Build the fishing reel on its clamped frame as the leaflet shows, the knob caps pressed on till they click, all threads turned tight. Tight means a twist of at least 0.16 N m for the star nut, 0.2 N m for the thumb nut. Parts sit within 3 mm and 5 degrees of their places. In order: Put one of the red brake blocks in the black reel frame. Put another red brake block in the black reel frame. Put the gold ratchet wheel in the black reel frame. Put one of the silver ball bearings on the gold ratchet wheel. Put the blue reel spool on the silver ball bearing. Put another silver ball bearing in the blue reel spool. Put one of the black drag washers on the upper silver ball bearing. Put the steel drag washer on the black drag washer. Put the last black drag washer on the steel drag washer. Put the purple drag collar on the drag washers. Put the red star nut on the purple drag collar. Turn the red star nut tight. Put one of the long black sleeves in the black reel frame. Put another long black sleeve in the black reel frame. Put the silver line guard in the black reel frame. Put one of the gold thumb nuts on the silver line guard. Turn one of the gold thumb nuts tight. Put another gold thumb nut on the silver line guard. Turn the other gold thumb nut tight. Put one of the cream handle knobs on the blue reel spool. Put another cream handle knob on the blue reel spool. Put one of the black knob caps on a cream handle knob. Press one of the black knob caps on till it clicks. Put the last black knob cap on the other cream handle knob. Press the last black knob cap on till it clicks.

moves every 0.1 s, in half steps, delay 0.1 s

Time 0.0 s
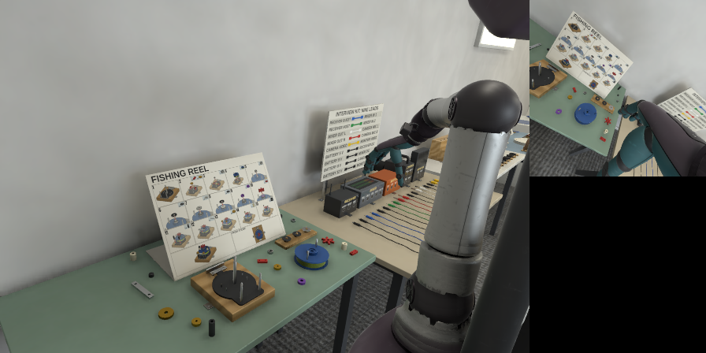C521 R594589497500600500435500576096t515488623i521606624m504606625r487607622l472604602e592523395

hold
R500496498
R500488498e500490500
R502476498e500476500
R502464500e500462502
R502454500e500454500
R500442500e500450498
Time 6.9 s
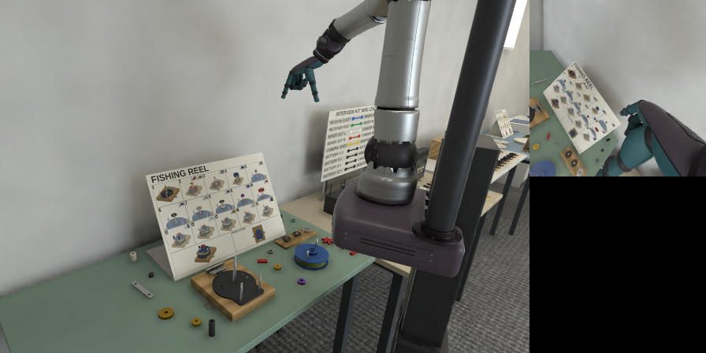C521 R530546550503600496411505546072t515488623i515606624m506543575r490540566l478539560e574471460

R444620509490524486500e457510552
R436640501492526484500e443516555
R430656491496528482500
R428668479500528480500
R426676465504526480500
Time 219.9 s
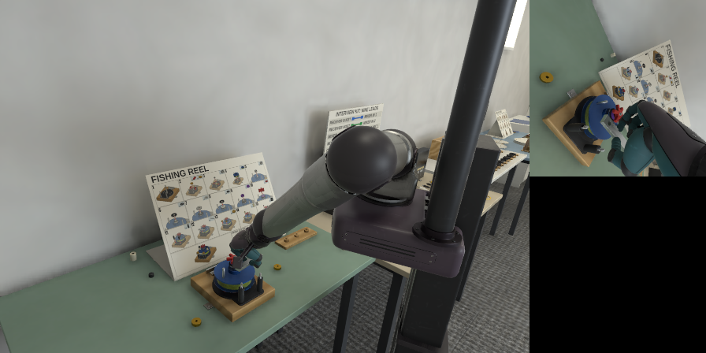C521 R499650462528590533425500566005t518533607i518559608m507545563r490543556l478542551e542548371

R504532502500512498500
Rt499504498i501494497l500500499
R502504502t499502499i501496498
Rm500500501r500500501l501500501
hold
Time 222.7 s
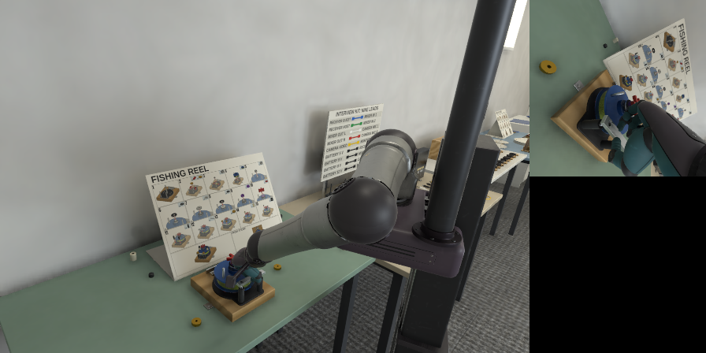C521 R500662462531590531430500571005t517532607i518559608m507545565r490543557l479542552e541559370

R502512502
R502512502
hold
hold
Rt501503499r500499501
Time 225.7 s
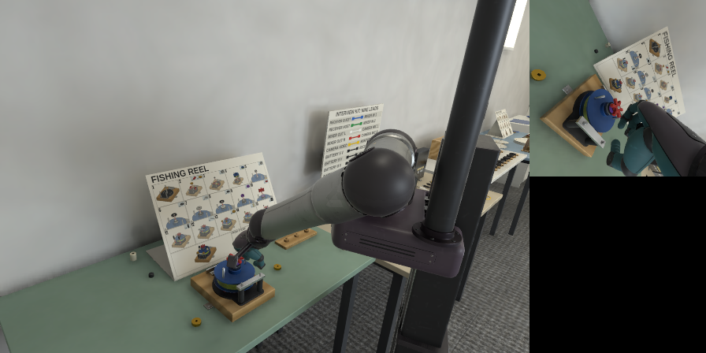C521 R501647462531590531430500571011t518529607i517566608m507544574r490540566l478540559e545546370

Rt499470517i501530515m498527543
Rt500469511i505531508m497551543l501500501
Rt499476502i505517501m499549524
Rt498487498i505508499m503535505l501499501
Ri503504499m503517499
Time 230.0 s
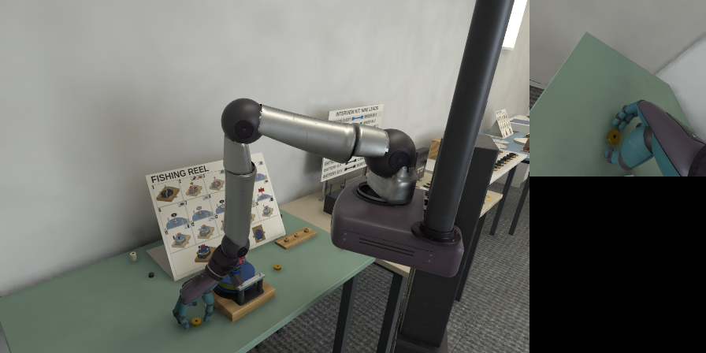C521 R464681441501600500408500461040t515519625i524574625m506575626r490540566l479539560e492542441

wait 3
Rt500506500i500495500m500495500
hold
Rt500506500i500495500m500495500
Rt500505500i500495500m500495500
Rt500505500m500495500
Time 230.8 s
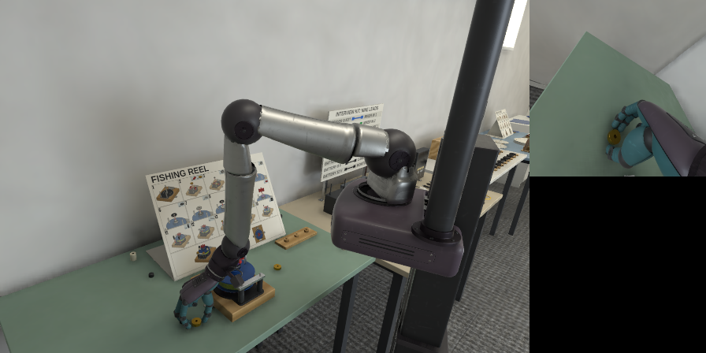C521 R464681440501600500408500461029t515525625i524568625m506569625r490540566l479539560e492542441

Rt500506500i500495500m500495500
Rt500506500i500495500m500495500
Rt500501500i500495500m500495500
Rt500504499i500499500m500499500
Rt500510497i499497499m500498498r500500499l500500499
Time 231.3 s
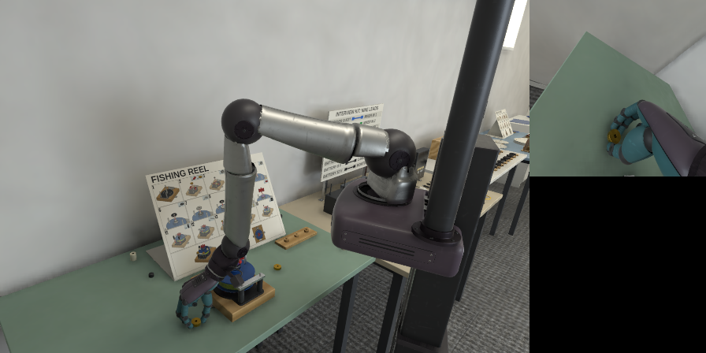C521 R464681440501600500408500461020t515528625i524563626m506562626r490540566l479539560e492542441

Rt501516495i499495498m500496497r500500497l501500497
Rt501517495i499493498m500493497
Rr500500497l501501497
Rt502514496i499492497r500500497
Rr500500497l500500498
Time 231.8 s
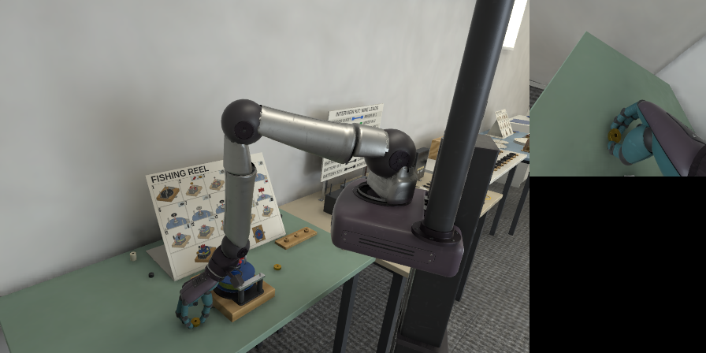C521 R464681440500600500408500461018t515531624i524564626m506563625r490540563l479540556e492542441

R502496502r500500497l500500498
R504482502500496502500
R506462502500492502500t502515496r500501497l500501498
R514438506500482500500
R524424512500474500500
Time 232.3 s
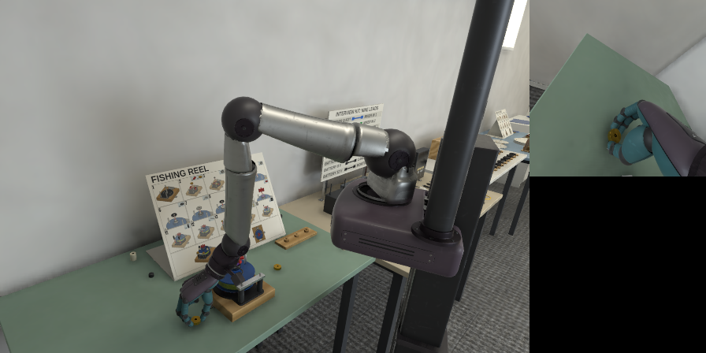C521 R464677441500600500409500459018t515530624i524563625m506563625r491540558l479541553e493537442

R542416524500466500500r499501499l500501498e524420534
R560416533500462500500
R574420539500460500500
R582428543500458498500r500502499
R584438543498460498500
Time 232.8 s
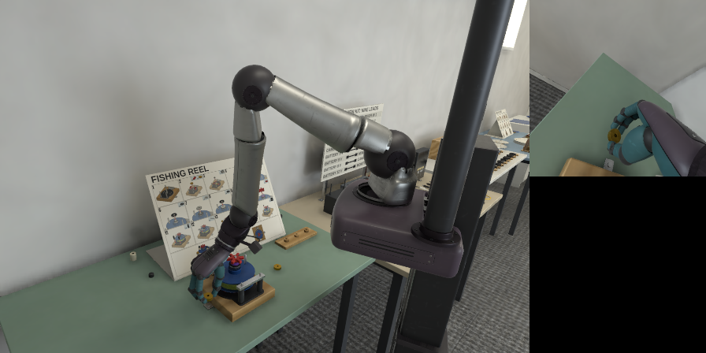C521 R473661446499600501421500438018t515530625i524563625m506563625r490541557l478542551e498523448

R582448543498462498500
R574460539498468500500
R564474533500472500500
R548496525500480498500
R530514514500486498500
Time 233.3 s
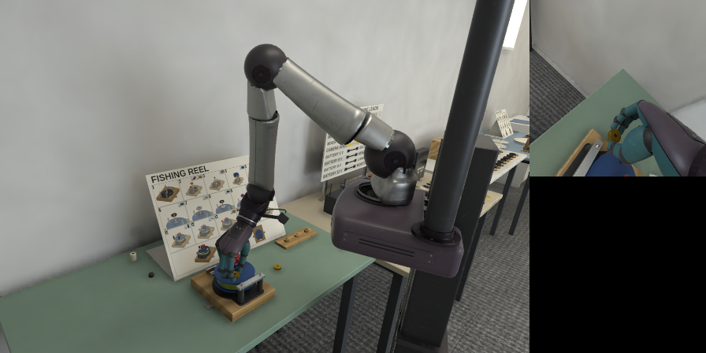C521 R491650455499600500442500418018t515530625i524563625m506563625r490543556l478542551e503514457

R514516508
hold
hold
R504500500
hold
hold
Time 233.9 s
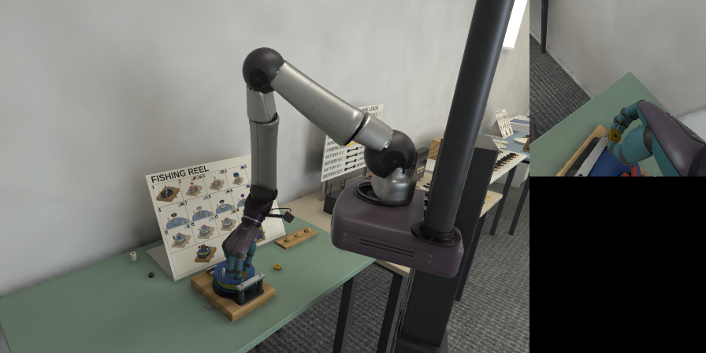C521 R493652456500600500446500416018t515530625i524563625m506563625r490543556l478542551e502516458

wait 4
R502502502
R502504502
R502508502
R502510500e492514498
R502512500e490516496
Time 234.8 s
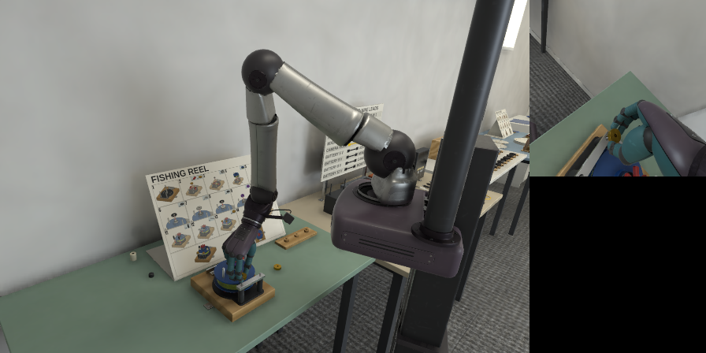C521 R493653456500600500446500416018t515530625i524563625m506563625r490543556l478542551e501517458

R502514500
R504514502
R504512502
R504512502
R502510500
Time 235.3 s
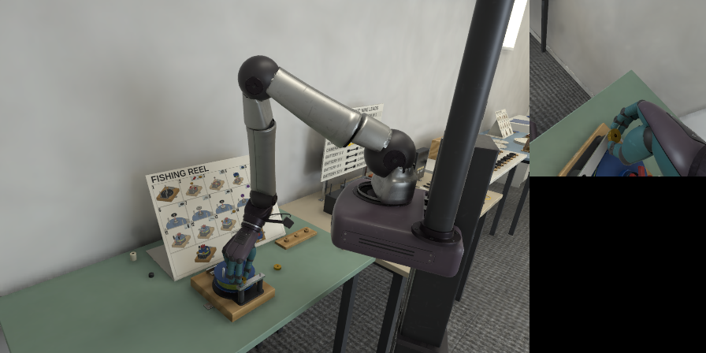C521 R493657456500600500446500416018t515530625i524563625m506563625r490543556l478542551e499521458

hold
R502502502
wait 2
R502500500
R500500500500508500500t502514496
R500500498500544500500
R500500498500586502500t502514496i498493498e502498500
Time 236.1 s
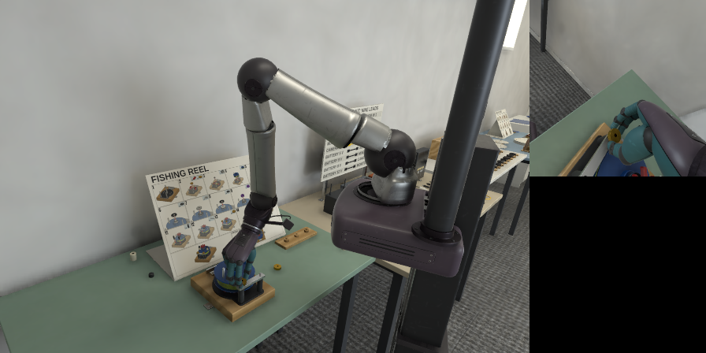C521 R493657456500600500443500418018t516530625i524563625m506562625r490543556l478542551e499521458

R500500498500614502500m500495498
R502500500500622500500i499495499e494504462
R500500500500622500500t502515496
R502500500502624500500e497504414
R502500500502622500500e503500396
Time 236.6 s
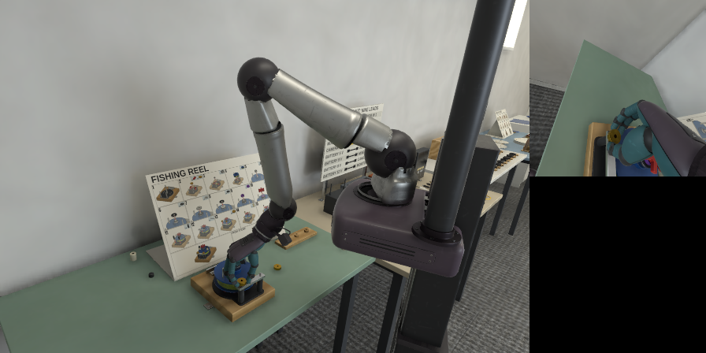C521 R493658456501600499401501488018t516528625i524562625m506561625r490543556l478542551e499522451

R502498500502620502500
R500498502502614502500
R500500502502608502500
R500500500502604500500
R500498500500600500500e523488442
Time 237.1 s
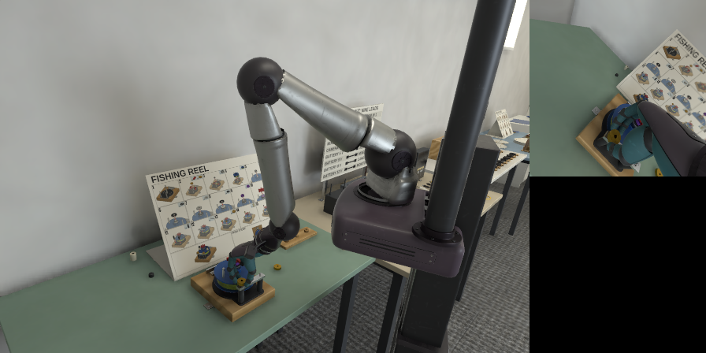C521 R493658456500600500422500563019t515528625i524562625m506561625r490543556l478542551e501520434

R498500498500596502500e504490502
R498500500500598502500e485498564
R500500502500608500500e475508604
R500500502498620498500
R500500500498626498500
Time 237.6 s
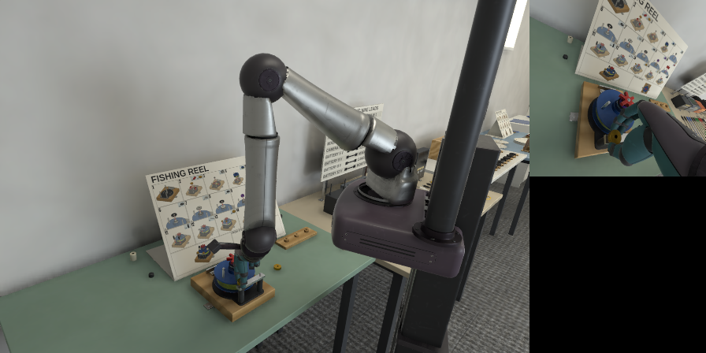C521 R493658456499600500487499599018t514529625i524562625m506562625r490543556l478542551e501519437

R500500500498628498500t506515496
R500500500498630500500
R500500500498618500500
R500498502500578500500
hold
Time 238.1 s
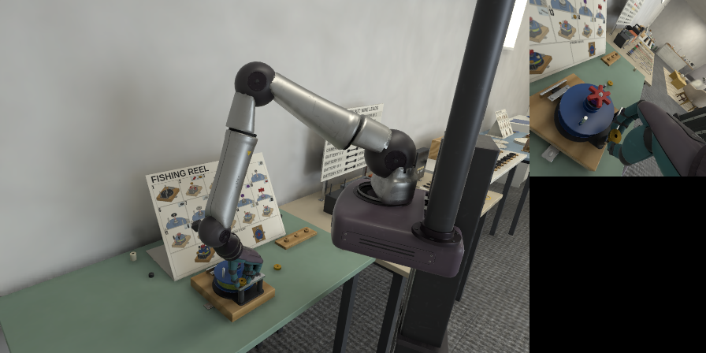C521 R493658455500600500578500562018t515530624i524563625m506563625r490543556l478542551e498525460

R500500502
hold
hold
R500498504t502509498i499496499m500496499
R500496504500494500500t500502500i500499500m500499500
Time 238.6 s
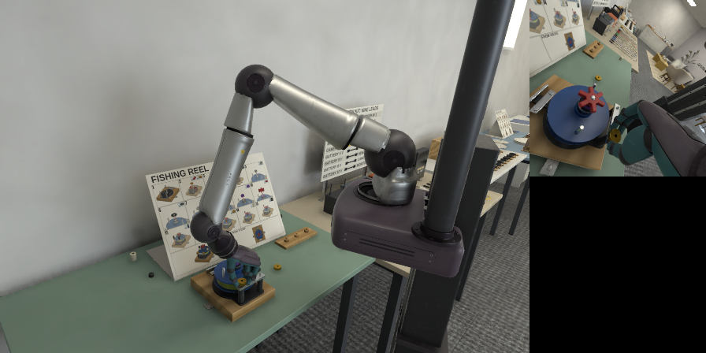C521 R493658455500600500583500555018t516530624i524563625m506563625r490543556l478542551e498525460

R500496504500460500500t500498500i500502500m500501500
R500498502500418500500t501497500i500504500m500504500e505480442
R500498502500388502500t501495500i500505500m500505500r500499501l500500501
R502498500500378500500t500496500m500505500r500498504l500498504
R504498500500376500500m500502500r500499503l500499503
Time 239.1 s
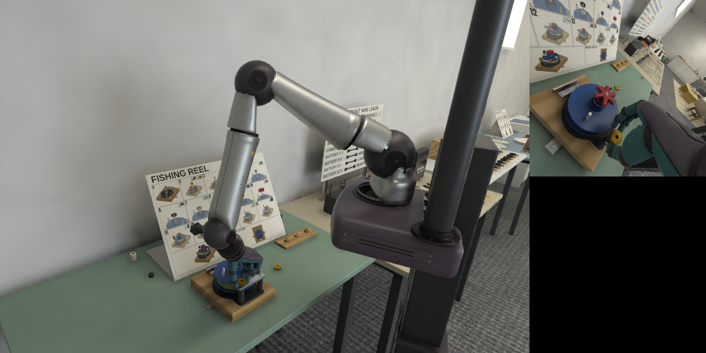C521 R493657456500600500547500588028t516525625i524568625m506568626r490542557l478542551e498523453

R504498500500376500500t499500500r500499506l501498505
R504498498500382502500l500500503e519482408
R504498498500390500500r500500504l500500503
R504496500500394500500r500500502l500500502
R506498502500396500500r500500502e492508520
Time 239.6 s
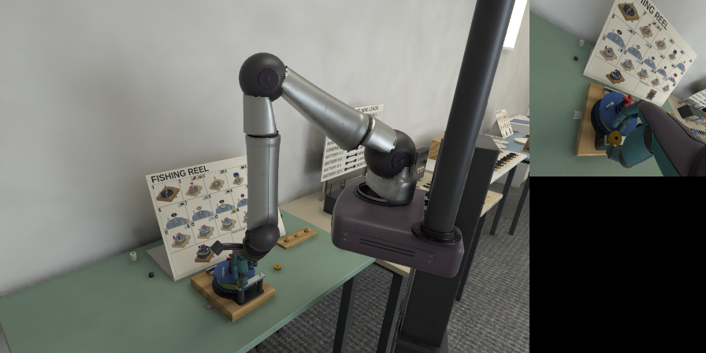C521 R493657456500600500460500592030t515524625i524569626m506569626r490541564l478540557e502518435

R506500500500396500500l501500501e483514566
R504500500498394502500r500499501l501500501
R502498498498390502500r500499501
R504498498498386502500l500499501
R504498498498382500500t500500499
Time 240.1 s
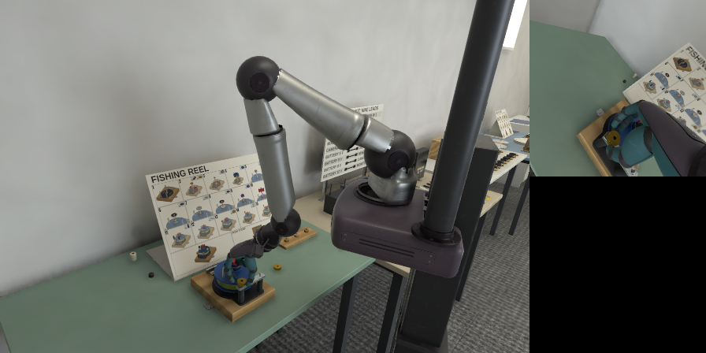C521 R493657456501600501406500533031t515524625i524569626m506569626r490540566l479540559e499520446

R506500500498382500500
R504498502496382502500
R504498502496382502500e511492568
R504498504498380500500
R504498504500378500500e504498518
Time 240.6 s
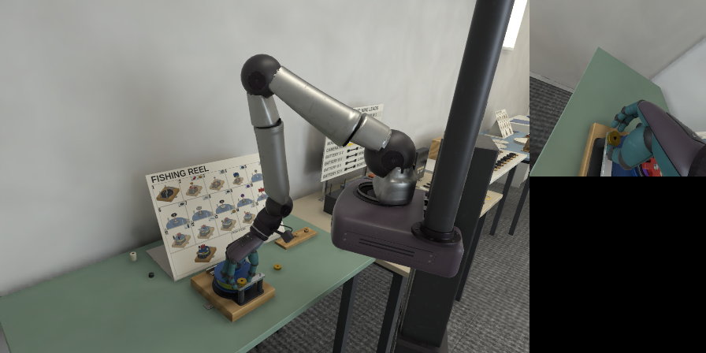C521 R493657455500600500416500446031t515524624i524569626m506569626r490540566l479539560e501520463

R504500506500378500500
R504500506500376500500
R504500504500378498500
R502498504496406498500
R502498504492448498500
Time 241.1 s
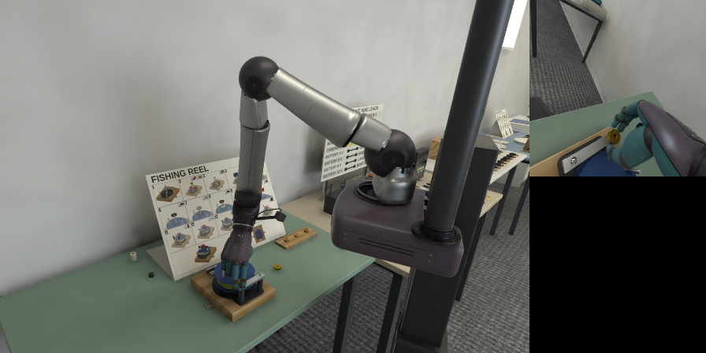C521 R493657455499600500499500400031t515524624i524569626m506569626r490540566l479539560e499522459

R502498504490480498500
hold
hold
hold
hold
hold
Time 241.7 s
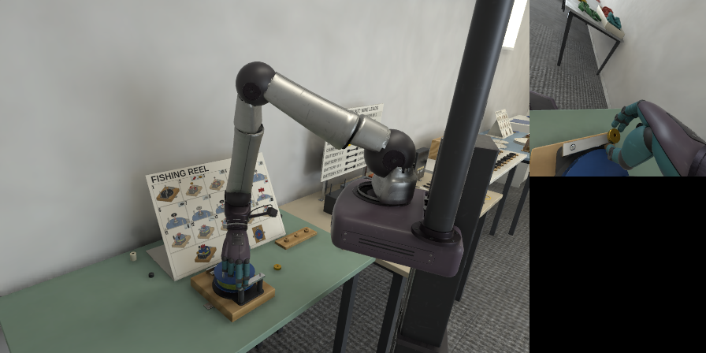C521 R493657456501600495508495400031t515524624i524569626m506569626r490540566l479539560e498524460

R504500500t500504501i500494500m500494500
R506500500500502500500
Rt500504500i500494500m500494500
Rt500506500i500494500m500494500
Rt500501500i499494500m500499500
R502498502500508502500t500505499i499498499m500498499
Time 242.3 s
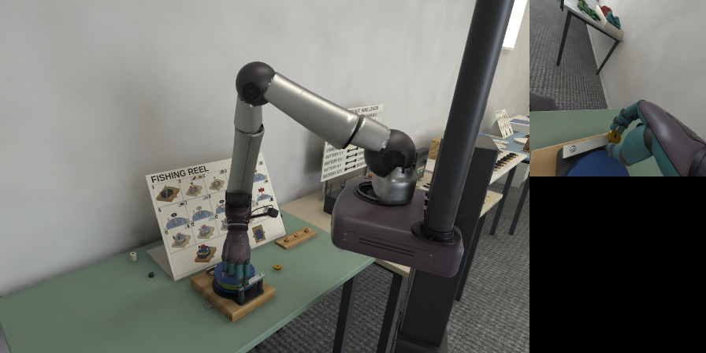C521 R494657455501600495507495400020t515527625i524562626m506563626r490540566l479539560e498524460

R502500502500544502500t501510497i499496498m500496497r500501498l500501498
R502500502500584502500r500500497l501500497e515484546
R502498500500612500500r500500497l501501497
R502498500500620500500r500500497l501501497
R502496498498620500500r500500497e512492534
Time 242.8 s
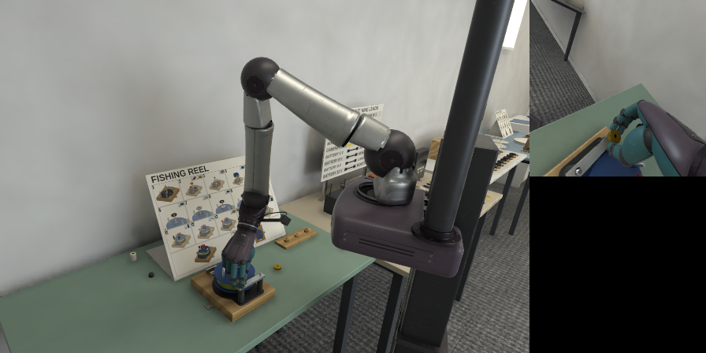C521 R493657455498600496450496414019t515528624i524562625m507562625r490540562l479540556e502521469

R504498500500620500500t501511497i499495498m499496498r500500497l500500498
R502498500500618500500t502513496m499495498r500500497l500500498
R502498500502618500500l500500498e483516452
R502498500502618502500r500501497l500501498e477516420
R502498500502618502500l500501498
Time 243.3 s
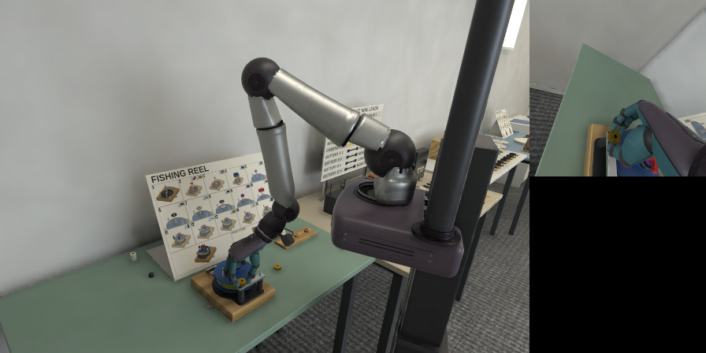C521 R493657455496600498401496487018t515528624i524561625m506562625r490540558l479541553e500523464

R502498500502618502500
R502496500502618500500r499501499l500501499
R502496500502618500500
R500496500502620500500
R500498500502620502500t501512497i498494499r500502499e502492464
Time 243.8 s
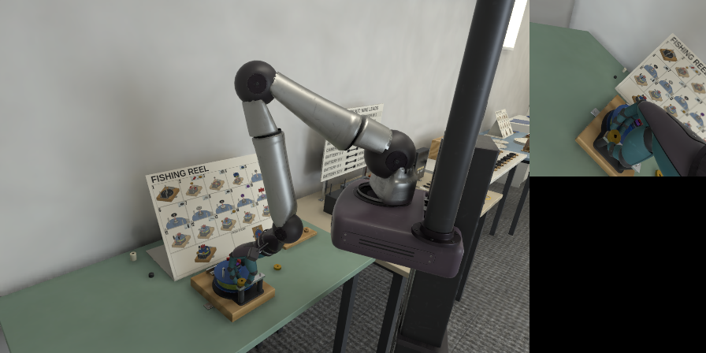C521 R494657456497600503429496570018t515529624i524562625m506562625r490542556l478542551e498522448

R500498498502622500500
R500498498500624500500
R500498498500624500500
R500498500500624500500
R500498500500624498500
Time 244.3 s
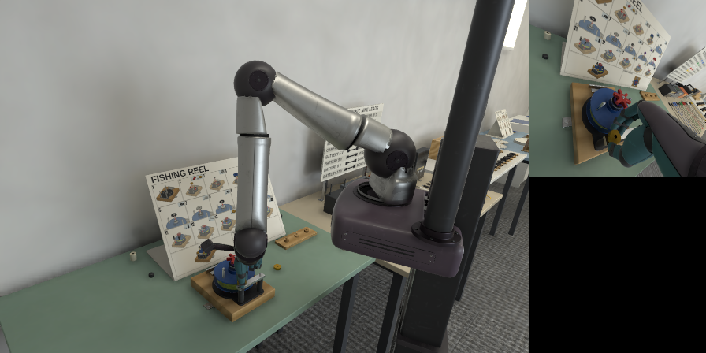C521 R494657456500600505506495600018t515529624i524562626m506562625r490543556l478542551e498523449

R500498500500626498500
R500498500498626498500
R500496500498602500500
R502498500498560500500
R502498500t502511498i499494498m500496499
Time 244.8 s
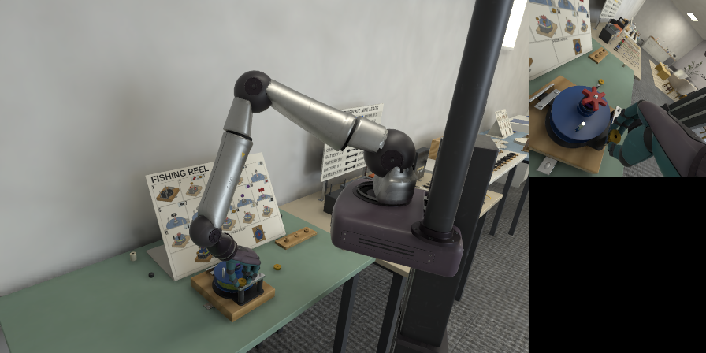C521 R493657456504600503581495558018t515529624i524562626m506562625r490543556l478542551e497529466

Rt502509498i499495498
Rt501508498m500497499
R502498502500500500500i499494498m500496499
Rt500504499i499497499m500498499
Rt500501500i500500501m500499500
R502498500500478500500t500498500i500502500m500502500
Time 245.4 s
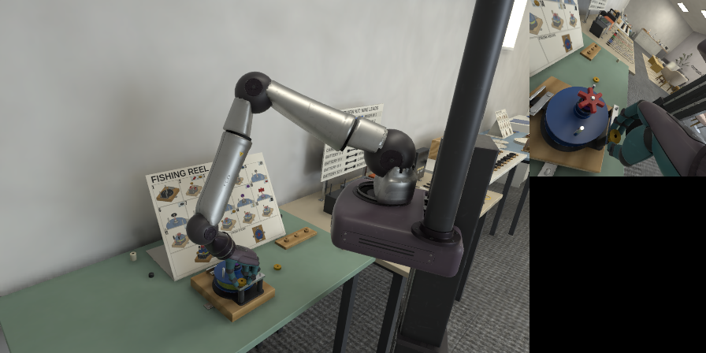C521 R493657455504600502584495554020t515528624i524563626m506563626r490543556l478542551e497530468

R502498500500438500500t500496500i500504500m500504500
R504498500500400502500t500495500i500507499m500506500r500499502l500499501
R504498500500382502500t500497500i500505500m500505500r500496504l501498505
R504498500500376500500t500499500i500502500r500499505l500499503
R504498500502374500500r500499503l501499505
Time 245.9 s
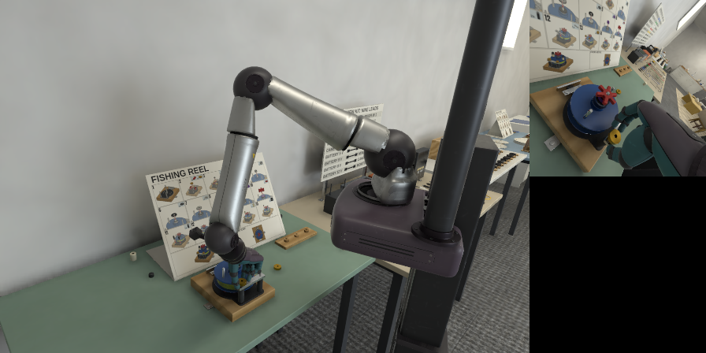C521 R493657456502600504531496595031t515524624i524570626m506570626r490540560l478540554e497525456

R504498500502374500500r500501504l500499504
R504498500500374502500
R504498500500378500500r500500503l500500502
R506498500500382500500r500500502
R504498500500384500500l501500501e496508520
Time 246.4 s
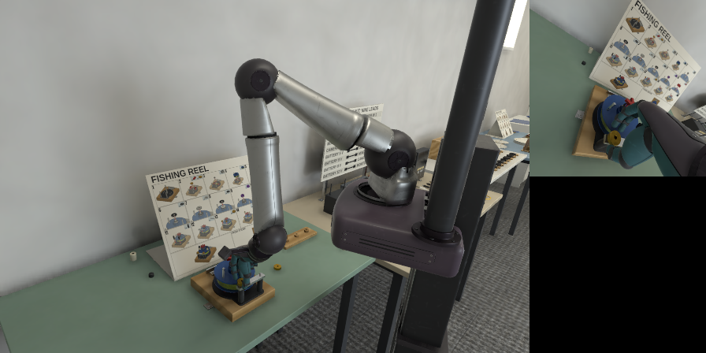C521 R493657456498600505448495585031t515524624i524570626m506570626r490541564l478539559e499522445

R504498500498386500500r500499501
R506500500498386500500r500499501e495512578
R506500500498386502500
R506498500498384502500
R504498500496382502500
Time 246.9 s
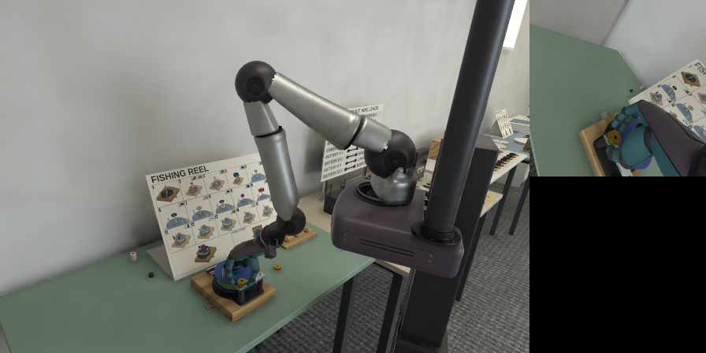C521 R493657455496600501400496506031t515524624i524570626m506570626r490540566l479539559e498523458

R504498502498380500500
R504498504498380500500
R504498506500380500500e514488538
R504498508500380500500
R504500508500378500500t500501500e492506482
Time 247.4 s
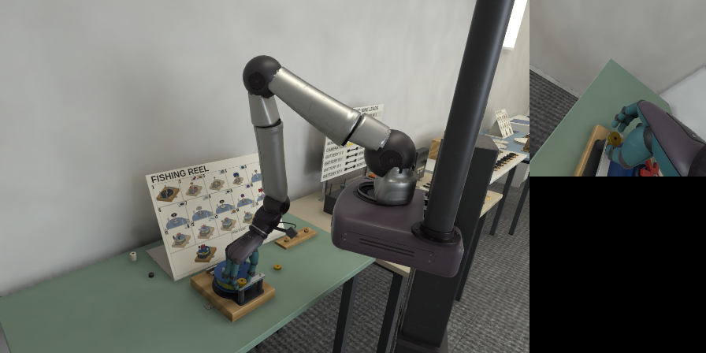C521 R493657455496600497428495430031t515524625i524570626m506570626r490540566l479539559e501521469

R502500508500376500500e484516458
R502500506500378498500e479524438
R502500504500410498500
R502500504500450498500
hold
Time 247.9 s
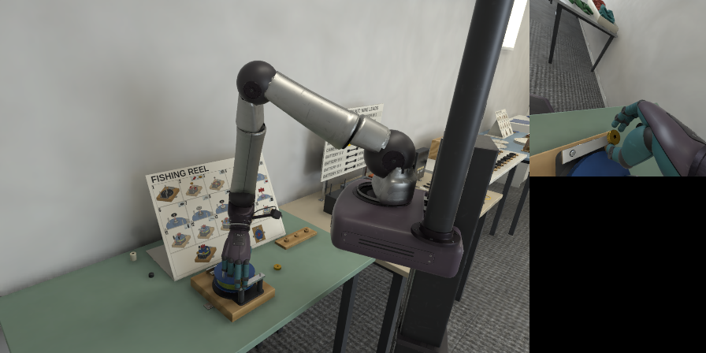C521 R493657455500600495506495400030t515525625i524570626m506570626r490540566l479539559e498524460

hold
R502498502
Rt500504500i500495500m501496500
Rt500505500i500494500m501494500
Rt500505500i500494500m500494500
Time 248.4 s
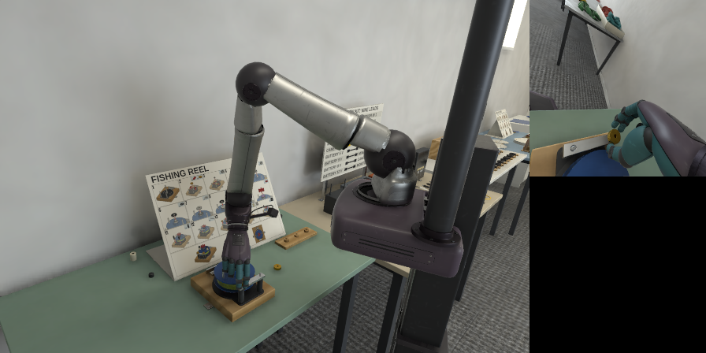C521 R493657456500600495508495400024t515527625i524566626m507566626r490540566l479539559e498524459

R504498500500502500500t500502500i500493500m500494500
Rt500499500i500498500m500494500
Rt500504499i499497499m500498499
R502500502500504500500t501511497i499496498m500498498r500500498l500500499
R502500504500536500500t501512497m500497498r500500497l500500497
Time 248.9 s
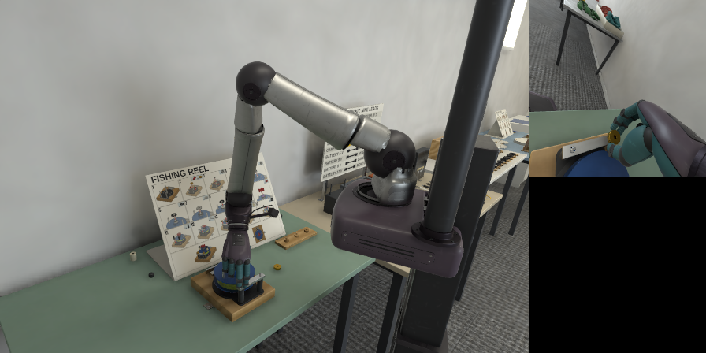C521 R494657455500600495507495400020t515527625i524562626m506563626r490540566l479539559e498524459

R502498502500576500500r500500497
R504498500500608500500t501509498i499495499r500500497l501500497
R504498500500620502500m499496498r500500497
R504498500500622502500t501510497r500500497l501501498e514492540
R502498500500620500500t502512497i499495498m500495498r500500497l500500498
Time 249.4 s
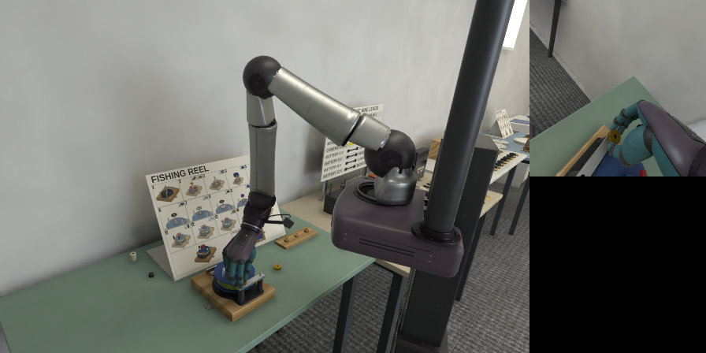C521 R493657455497600496445495417019t514528624i524562626m506562625r490540561l479540555e502521469

R502498500500618500500t502513496i499494498m500495498l500500498
R502498500500618500500r500501498l500500498e482514458
R504498500502618500500l500501498e477518424
R502498500502618500500t503513497r500501499
R502498500504618502500r499501499l500501499
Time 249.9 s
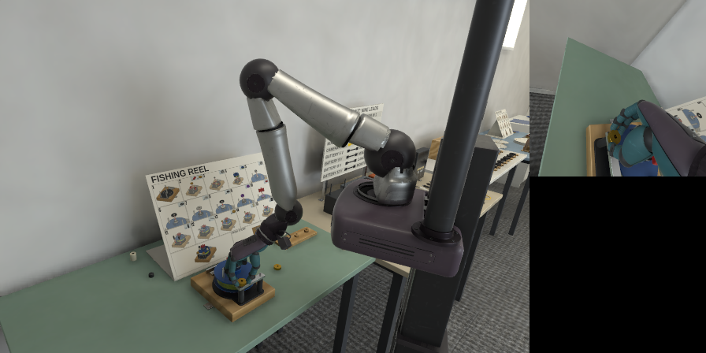C521 R493657455496600499400496502018t514529624i524562625m506562625r490541557l479541552e499523462

R502498500504618502500
R502498500502618502500
R500498500502618500500r500501499l500501499
R500498500502620500500
R500498500500622500500
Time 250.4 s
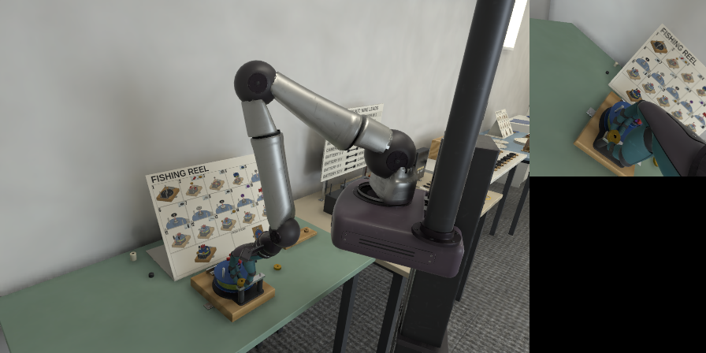C521 R494657456497600503433496574019t515529624i524562626m506562625r490542556l478542551e498523449

R500498500500624500500e498504514
R500498500500624500500
R500498500500624500500
R500498500500624500500
R500498500500624498500
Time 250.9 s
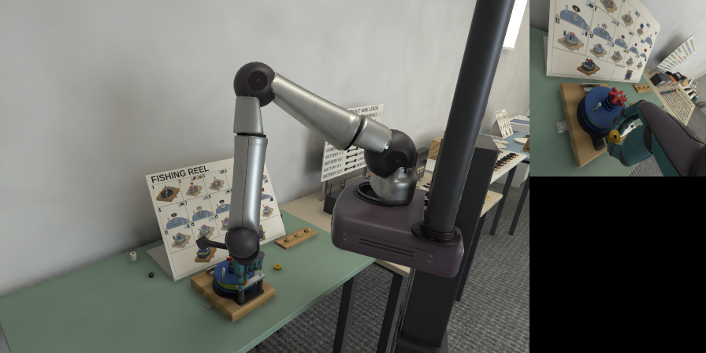C521 R494657456501600504530496595018t515529624i524562626m506562625r490542556l478542551e497525455

R500498502500624498500
R500498502500610498500
R502498502500570500500
hold
hold
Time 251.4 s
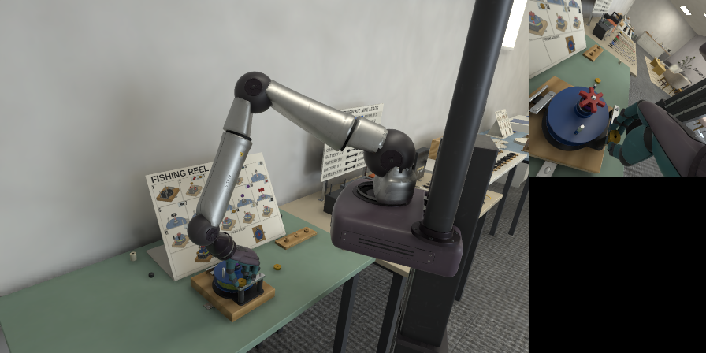C521 R494657455504600503584495555018t515529624i524562626m506562625r490542556l478542551e497530468

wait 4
R504496502
hold
hold
Rt501511497m500496499r500501500
R504498502500494500500t501505499i499498499m500498499
R504498502500460500500t500499500i500501500m500501500r500499500
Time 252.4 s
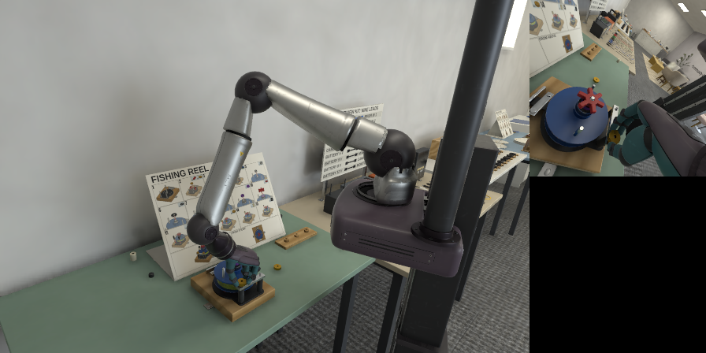C521 R494657456504600503584495555019t515529624i524562626m506562625r490543556l478542551e497530468

R504498500500418500500t500497500i500503500m500503500r500499500
R504498500500388500500t500496500i500505500m500505500
R504498498500378500500t499496500i500506500m500506500r500499504l500498503
R502498500500376500500t500498500m500504500l500499503
R502496500500374500500t500500499r500499507l501498506
